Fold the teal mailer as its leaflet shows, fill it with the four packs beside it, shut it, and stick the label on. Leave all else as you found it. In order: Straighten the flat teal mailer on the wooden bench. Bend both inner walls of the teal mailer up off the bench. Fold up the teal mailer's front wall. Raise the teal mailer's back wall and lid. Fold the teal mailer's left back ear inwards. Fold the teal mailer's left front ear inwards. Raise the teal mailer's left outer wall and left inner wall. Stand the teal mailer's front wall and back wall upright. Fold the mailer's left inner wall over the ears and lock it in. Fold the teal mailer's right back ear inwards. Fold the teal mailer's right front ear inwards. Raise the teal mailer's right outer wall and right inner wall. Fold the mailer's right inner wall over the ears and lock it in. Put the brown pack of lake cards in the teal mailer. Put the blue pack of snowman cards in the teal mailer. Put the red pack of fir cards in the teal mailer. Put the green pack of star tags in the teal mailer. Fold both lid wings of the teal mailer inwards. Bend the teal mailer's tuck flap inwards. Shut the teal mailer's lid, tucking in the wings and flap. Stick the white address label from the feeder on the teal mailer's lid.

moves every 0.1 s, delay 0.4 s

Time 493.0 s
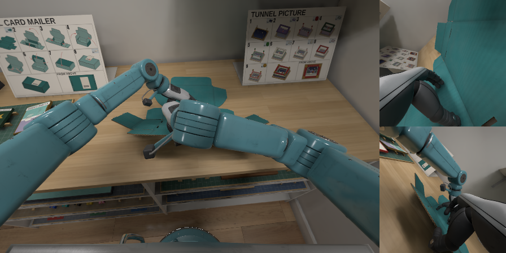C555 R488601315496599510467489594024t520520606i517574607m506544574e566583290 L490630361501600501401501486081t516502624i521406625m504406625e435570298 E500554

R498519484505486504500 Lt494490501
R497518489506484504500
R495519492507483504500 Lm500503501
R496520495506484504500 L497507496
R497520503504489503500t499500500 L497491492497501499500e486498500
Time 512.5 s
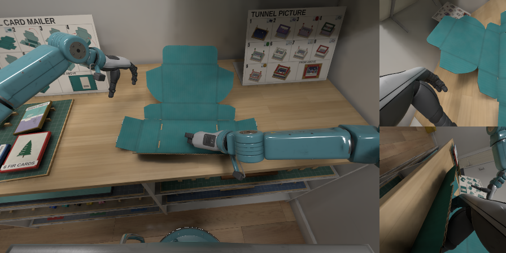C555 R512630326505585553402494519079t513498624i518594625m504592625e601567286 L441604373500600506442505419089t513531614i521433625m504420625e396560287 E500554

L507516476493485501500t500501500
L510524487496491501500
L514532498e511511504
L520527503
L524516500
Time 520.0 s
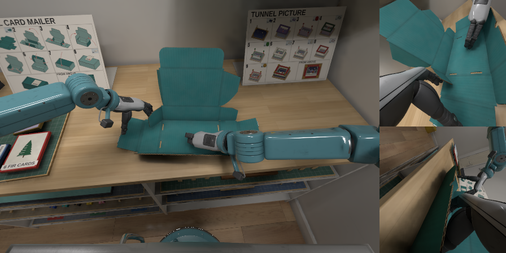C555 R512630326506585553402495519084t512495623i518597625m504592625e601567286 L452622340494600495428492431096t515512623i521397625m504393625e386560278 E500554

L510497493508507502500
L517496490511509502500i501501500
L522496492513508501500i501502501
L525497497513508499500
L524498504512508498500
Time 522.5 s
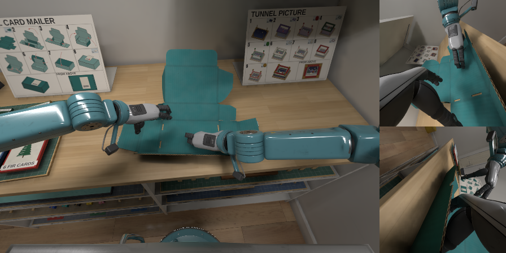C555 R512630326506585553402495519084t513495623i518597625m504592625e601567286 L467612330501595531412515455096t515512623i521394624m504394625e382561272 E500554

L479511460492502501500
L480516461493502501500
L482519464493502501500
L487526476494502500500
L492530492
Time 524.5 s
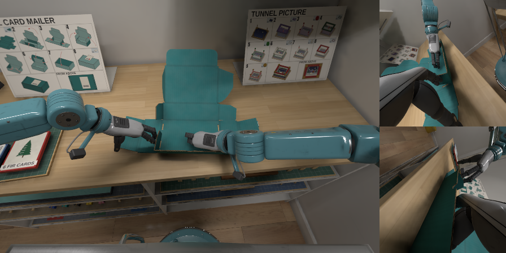C555 R512630326506585553402495519084t513495623i518597625m504592625e601567286 L457617316493600505405495469096t515512623i521396625m504394626e378555270 E500554

L504476511
L500467518i501499500e503483510
L500467518
L500479511i500501500
hold
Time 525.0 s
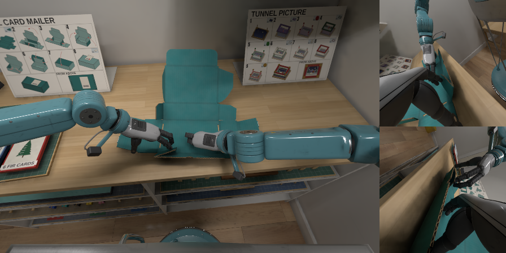C555 R512630326506585553402495519084t513495623i518597625m504592625e601567286 L469619313500600501401500483096t515512623i521395624m504394625e384559276 E500554

hold
hold
hold
hold
L499501501
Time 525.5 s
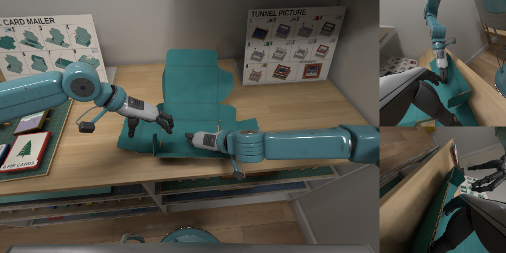C555 R512630326506585553402495519084t513495623i518597625m504592625e601567286 L470606320500600500401500484096t515512623i522395624m504394625e385553280 E500554

hold
hold
hold
L484503507502494496500t500495502i500511502m500507501
L469505513504488491500t500489502i500517502m500512501
L462506515505485488500t500488501i500516501m500513500
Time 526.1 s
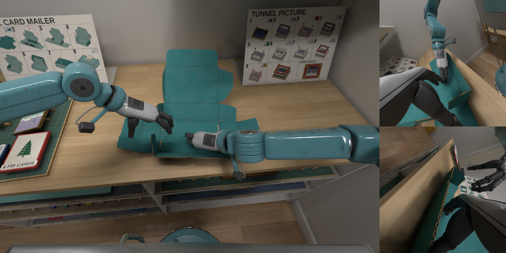C555 R512630326506585553402495519084t513495623i518597625m504592625e601567286 L469606320500600500401500484096t515512623i522394624m504394625e385553280 E500554

L463506514505485488500t500488501i500512500m500511500
L463506514505485489500t500492500i500504500m500511500
L462506515504485489500i500505500m500505500
L463506515504485488500t500498498m500505500
L465507514505485488500t500493499m500504500
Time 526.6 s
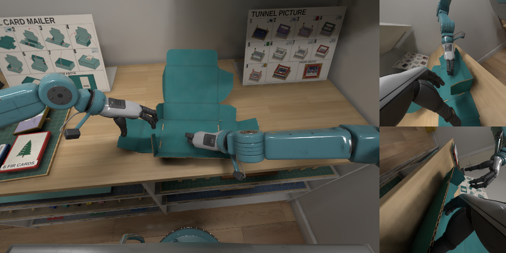C555 R512630326506585553402495519084t513495623i518597625m504592625e601567286 L458607325513599507406514468079t515503625i521411625m504406625e378554270 E500554

L472510509507486488500t500496500i500504500
L480514505508487489500t500500499i499500500m500502500
L488519502508489490500t500498500
L494522501507492492500t500491500i500504500m500503500
L501527500505495495500t500497500i500499500m500501500
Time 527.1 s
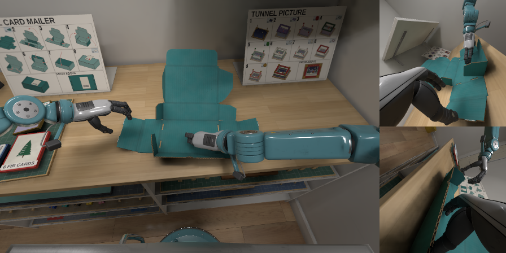C555 R512630326506585553402495519084t513495623i518597625m504592625e601567286 L439610332530593521424537446061t515493625i521417625m504416626e370554254 E500554

L507529500
L515520500m500499500e510521500
L520506500500501500500i500499500
L523489499500504500500
L523476499500507500500
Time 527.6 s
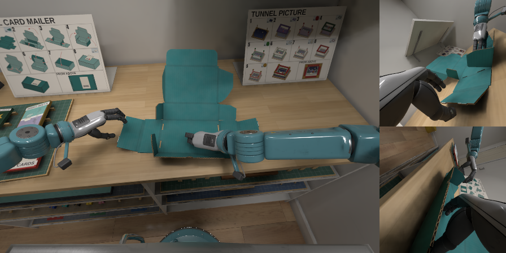C555 R512630326506585553402495519084t513495623i518597625m504592625e601567286 L436621333538585537439553441054t515487624i521419625m504418626e371565244 E500554

L522471499499508500500
L521470499499508500500
L523471499500508500500
L526473499500508500500
L529476499500507500500t501498501
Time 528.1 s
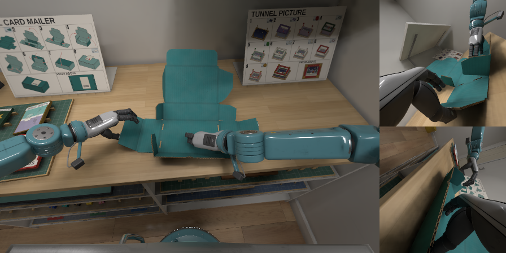C555 R512630326506585553402495519084t513495623i518597625m504592625e601567286 L447618333541584535435554446057t515490624i521417625m504418626e373568248 E500554

L532480499499507500500
L535485499499506500500t502497501e509487527
L537490499500506500500t502497500e512488529
L537495499499507501500t502497500e516489531
L538500499498509502500e520491533
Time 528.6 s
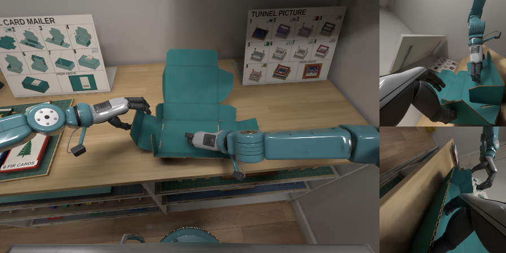C555 R512630326506585553402495519084t513495623i518597625m504592625e601567286 L460603331544585529428553455059t514491624i521417625m504418626e373558258 E500554

L538504499498511503500e524499532
L533506499498511504500e522506525
L505498500
L476490501499499501500t502500499
L459493502500496501500
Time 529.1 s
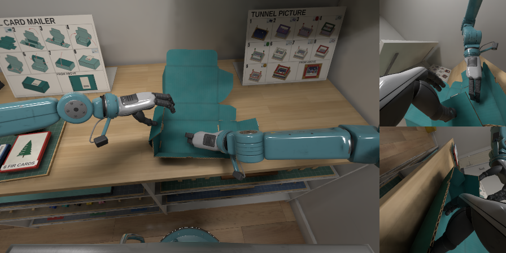C555 R512630326506585553402495519084t513495623i518597625m504592625e601567286 L480600330546586521421550465056t515488625i521417625m504418626e380552274 E500554

L457501503499495501500t501501499
L457506503499495502500
L460508503499495502500
L474506503t500501501
Lt499500501
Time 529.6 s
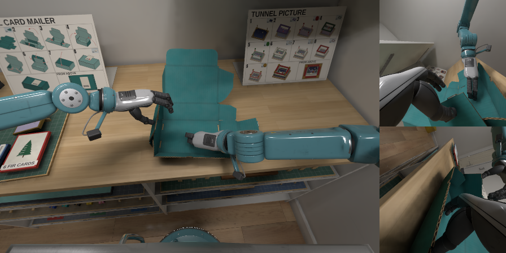C555 R512630326506585553402495519084t513495623i518597625m504592625e601567286 L474598330543589518418546467056t516488624i521417625m504418626e380553273 E500554

hold
Lt499500500
hold
hold
R505485499t502502501i502501500m500504499 L503484499499498501500t500505500i500494500m500494500e498486502
